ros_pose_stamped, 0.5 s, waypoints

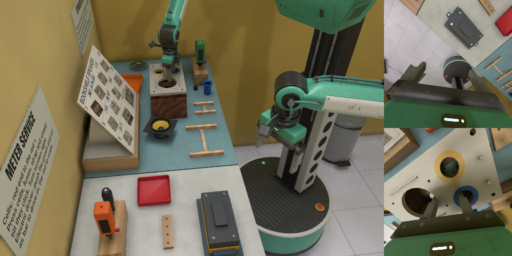R 378 -481 146, 0 0 -100, -78 -63 0, 50. L 550 289 334, 0 0 -100, 0 -100 0, 110. Base. Camera 1096 652 963, -45 -61 -65, -80 60 -1
right_pose: {position: {x: 0.3782, y: -0.4806, z: 0.1457}, orientation: {x: 0.903, y: -0.429, z: -0.001, w: 0.002}}
right_gripper: {position: 0.0499}
left_pose: {position: {x: 0.5497, y: 0.2895, z: 0.3337}, orientation: {x: 1.000, y: 0.000, z: -0.001, w: 0.000}}
left_gripper: {position: 0.1100}
base: {forward: 0.0000, left: 0.0000, turn_left: 0.000}

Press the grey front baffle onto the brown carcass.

right_pose: {position: {x: 0.3788, y: -0.4798, z: 0.1340}, orientation: {x: 0.903, y: -0.430, z: 0.004, w: 0.001}}
right_gripper: {position: 0.0400}
left_pose: {position: {x: 0.5500, y: 0.2901, z: 0.3334}, orientation: {x: 1.000, y: 0.000, z: -0.001, w: 0.001}}
